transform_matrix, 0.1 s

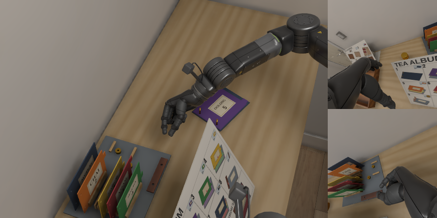R 564 -335 100, 44 75 -50, 58 -66 -47, 2, tips 15 34 125, 16 59 125, 7 43 74, -10 40 66, -21 39 59. L 588 171 318, 0 0 -100, -100 0 0, 96, tips 15 12 123, 21 -106 124, 4 -106 125, -13 -107 122, -28 -104 102. Base. Camera 649 405 1116, -6 -63 -78, -99 13 -2
right matrix: 0.686 0.582 0.436 0.564 0.086 -0.661 0.746 -0.335 0.722 -0.474 -0.503 0.100; gripper: 0.002; thumb: 0.015 0.034 0.125; index: 0.016 0.059 0.125; middle: 0.007 0.043 0.074; ring: -0.010 0.040 0.066; little: -0.021 0.039 0.059
left matrix: 0.001 -1.000 -0.004 0.588 -1.000 -0.001 0.000 0.171 0.000 0.004 -1.000 0.318; gripper: 0.096; thumb: 0.015 0.012 0.123; index: 0.021 -0.106 0.124; middle: 0.004 -0.106 0.125; ring: -0.013 -0.107 0.122; little: -0.028 -0.104 0.102
base: 0.000 0.000 0.000

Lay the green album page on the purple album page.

right matrix: 0.572 0.689 0.445 0.597 0.179 -0.634 0.752 -0.303 0.800 -0.351 -0.486 0.102; index: 0.015 0.060 0.125; middle: 0.007 0.043 0.073; little: -0.021 0.039 0.060
left matrix: 0.001 -1.000 -0.005 0.588 -1.000 -0.001 0.000 0.171 0.000 0.005 -1.000 0.318
